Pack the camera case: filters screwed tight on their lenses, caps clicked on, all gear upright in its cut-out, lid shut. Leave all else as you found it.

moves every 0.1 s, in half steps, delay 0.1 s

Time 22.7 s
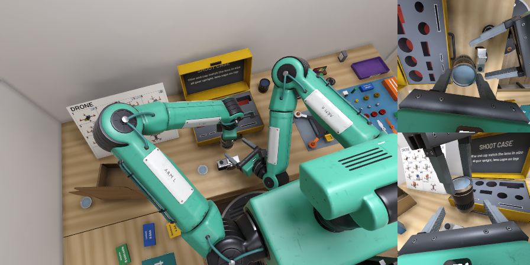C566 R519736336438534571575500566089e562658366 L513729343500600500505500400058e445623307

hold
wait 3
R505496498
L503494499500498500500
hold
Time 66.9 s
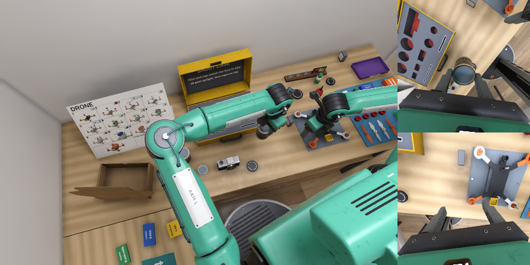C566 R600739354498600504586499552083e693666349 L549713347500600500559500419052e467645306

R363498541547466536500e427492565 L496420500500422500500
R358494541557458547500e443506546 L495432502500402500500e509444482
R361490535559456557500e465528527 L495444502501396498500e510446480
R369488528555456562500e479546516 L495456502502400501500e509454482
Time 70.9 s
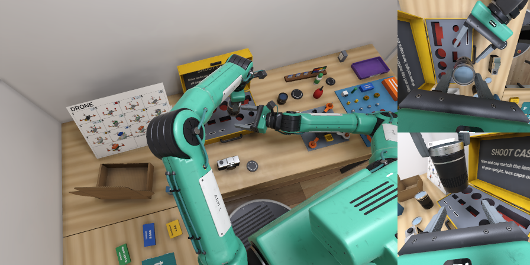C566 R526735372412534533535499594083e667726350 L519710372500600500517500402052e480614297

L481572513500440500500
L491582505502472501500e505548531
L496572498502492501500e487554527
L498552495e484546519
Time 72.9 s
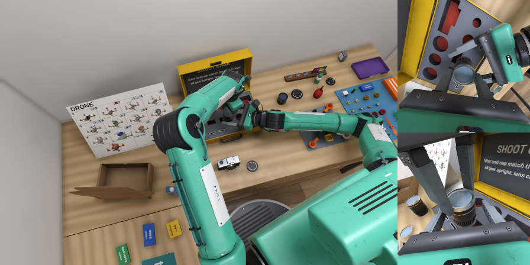C566 R512740378412533534535499594083e653732353 L516732375499600500552500414052e480627305

hold
R501498498500502500460
R501498498500502500460
R500498496500500500460
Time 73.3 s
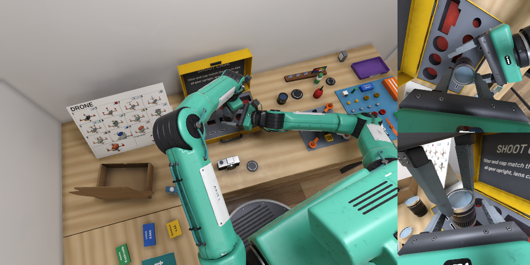C566 R512740378412533534536499593071e653732353 L516732375499600500552500414052e480627305

R500498496502500501460
R499498497502500501490
R499498497500500500490
R501498498500500500490
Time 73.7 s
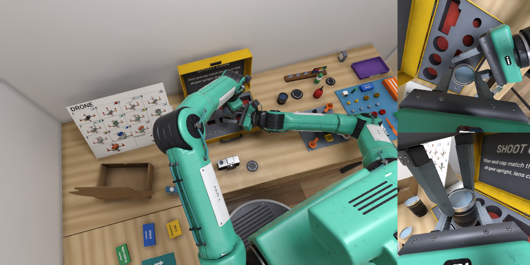C566 R512740377412533534536499593052e653733353 L516732375499600500552501414052e480627304

R501498498
hold
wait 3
L497496496498532499500
L499496497498566499500e464536505
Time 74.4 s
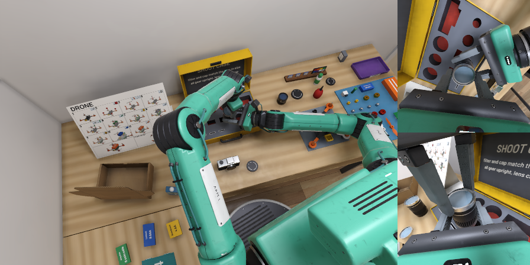C566 R512740378412533534536499593052e653732353 L516732375499600500550501413052e480627305

L497496496500592500500e452546503
L497498496500606500500
R499498497 L497498496500612500500
L499496497500612500500
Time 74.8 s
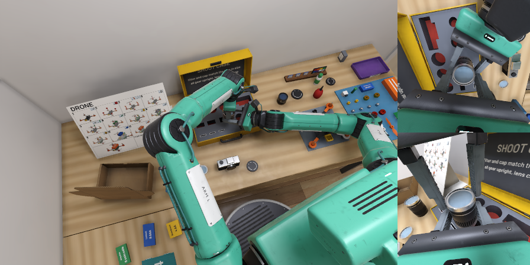C566 R512741378412533534536499593052e653732353 L516732375500600501483501401052e472633305

L500496496499612502500
L500496496499614502500
L500498496498614499500
L499498497498614499500
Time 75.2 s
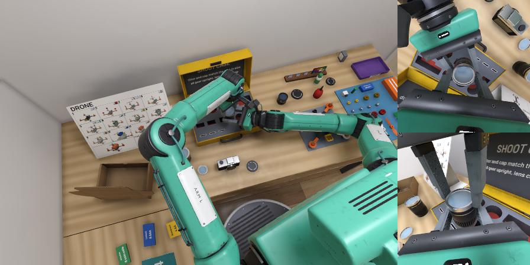C566 R512740377412533534536499593052e653732353 L516732375500600501416501446052e466640304

L499498497500614500500
L500496496500614500500
L500496496500614500500e492524503
L500496496500614500500
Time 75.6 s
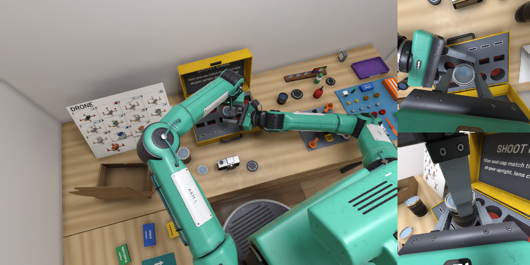C566 R512740378412533534536499593052e653732353 L516732375501600500403501525052e463646304

L500496496500614500500
L500498496500614500500
L498498495500614500500
L498496495498614499500e496520503
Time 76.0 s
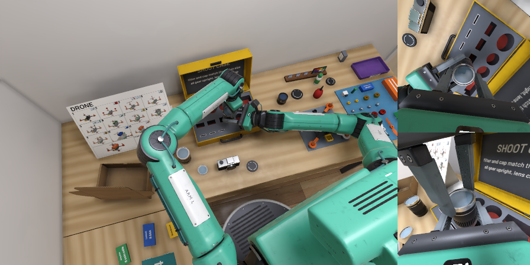C566 R512741378412534534536499593052e653732353 L516732375501600500453500589052e461651304

L500496496498614499500
L500496496497614501500
L500498496499614502500
L498496495500614500500
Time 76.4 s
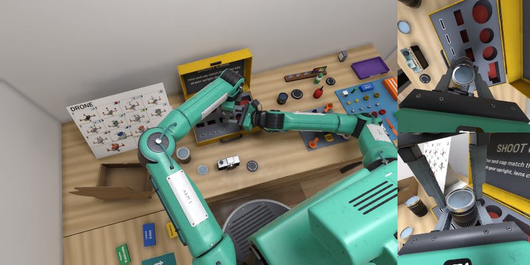C566 R512740378412533534536500593052e653732353 L516732375501600500534500594052e459654304

L498498495498614499500e499516502
L497496496497614501500
L499496497499612502500
L500496496499610502500
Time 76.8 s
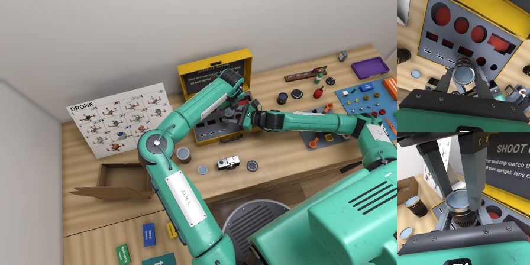C566 R512740378412533534536499593052e653732353 L516732375501600499592500539052e459657304

L498498495500600500500
L497496496500584500500e500504500
L499496497500550500500
hold
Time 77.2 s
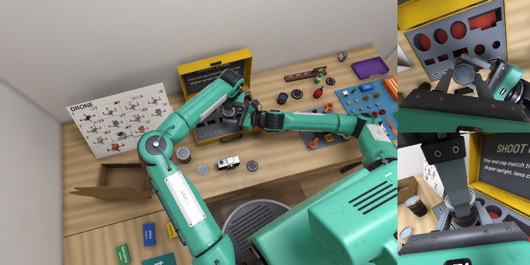C566 R512740378412533534536499593052e653732353 L516732375500600499596500474052e458660304

hold
hold
L498496495500500500500
hold
L499498497500500500513
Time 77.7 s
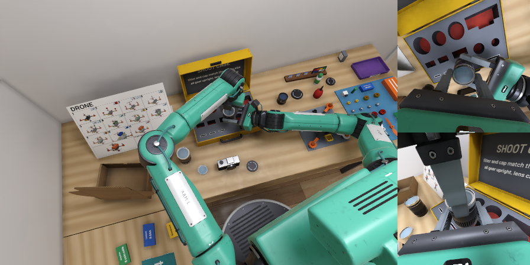C566 R512740378412533534536499593052e653732353 L516732375500600499596500471052e458659304

hold
hold
hold
L500498496500486500500
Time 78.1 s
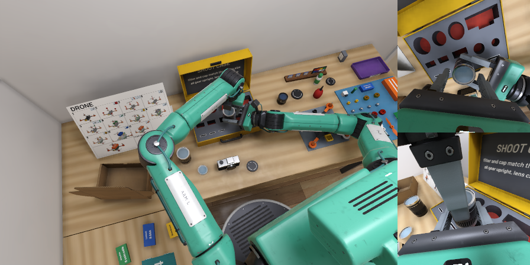C566 R512741378412533534536499593052e653732353 L516732375500600499596500471065e458659304

L500498496500460500500
L499498497500434500500
L499498497500414500500
L499498497502406501500
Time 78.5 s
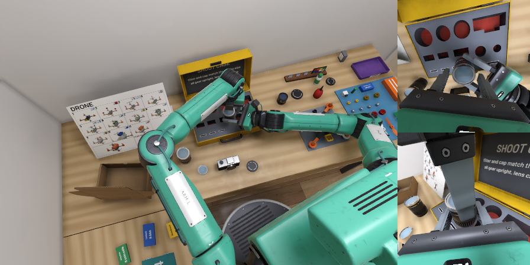C566 R512741378412533534536499593052e653732353 L516732375500600499600500497065e458659305

L500498496502404501500
L500498496501404498500e504492502
L499498497501402498500
L499498497500402500500
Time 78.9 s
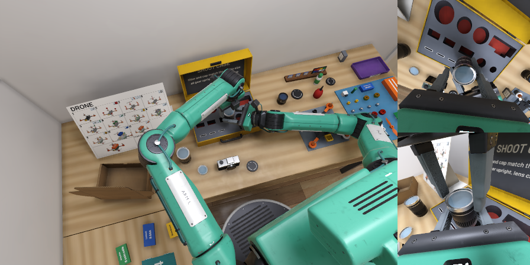C566 R512741378412533534536499593052e653732353 L516732375500600499579500561065e459657304

L499498497500404500500
L499498497500410500500e506486501
L499498497500420500500
L501496498500444500500
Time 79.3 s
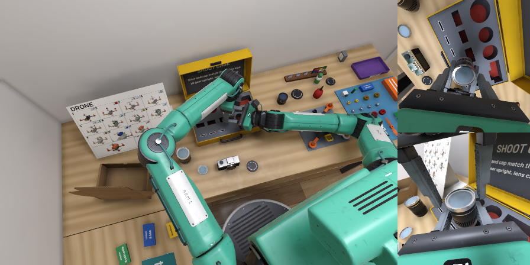C566 R512741378412533534536499593052e653732353 L516732375501600499522501598065e460654304

L502498496501474498500
hold
hold
hold
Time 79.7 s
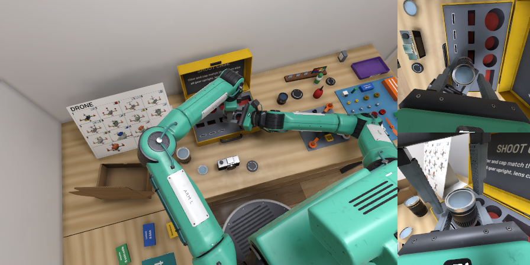C566 R512741378412533534536499593052e653732352 L516732375501600499496501600065e460653304

hold
hold
hold
L500496496
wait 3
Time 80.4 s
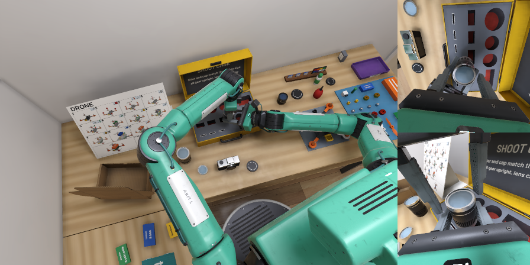C566 R512741378412533534536499593052e653732352 L516732375501600499497501600065e460653304

L498498499504500502500
L498498499505500503460
L499496497504500502460
L499496497502500501460
L499498497500500500490
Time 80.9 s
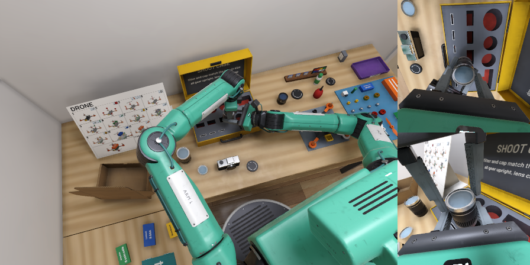C566 R512740378412533534536499593052e653732352 L516732375500600502497498600052e460652304

L499498497500504500490
L499498497500528500490
L499496497500556500500
L499498497500578500500
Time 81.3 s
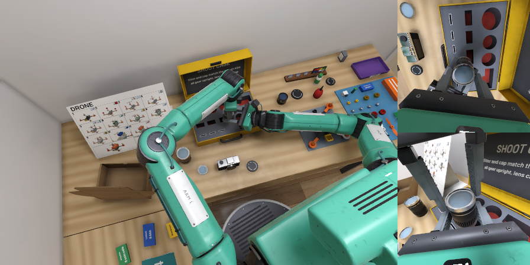C566 R512741378412533534536499593052e653732352 L516732375500600502505498600052e459653304

L499498497500592500500
L499498497500600500500
L500496496502602501500e499510502
L500496496502600501500
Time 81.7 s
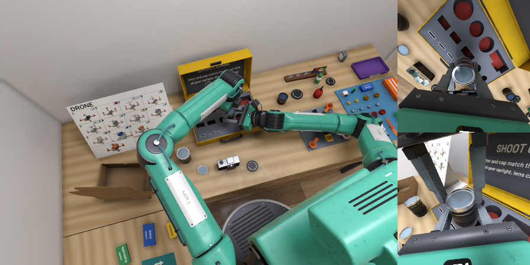C566 R512741378412533534536499593052e653732353 L516732375501600501563498577052e458656304

L500496496500600500500
L499498497500600500500
L499498497500600500500
L499498497500590500500
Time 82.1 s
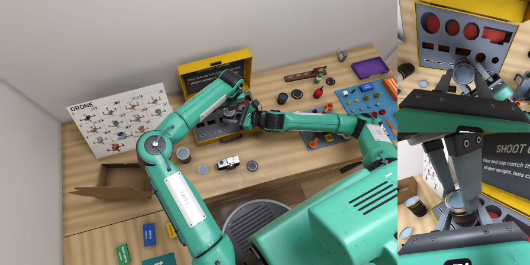C566 R512740378412533535537499593052e653733352 L516732375502600501599498516053e457658304

L500498496500576500500
L500498496500546500500
hold
hold
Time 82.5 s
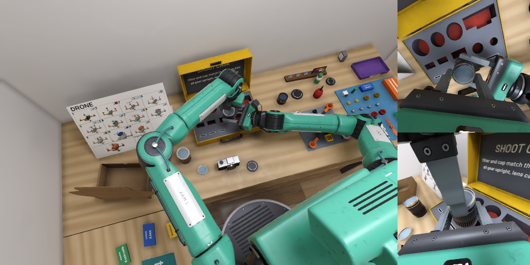C566 R512741378413533535537499593052e653733352 L516732375502600500594498466053e457661304

hold
R500496496502496501531
hold
R499498497500498500500
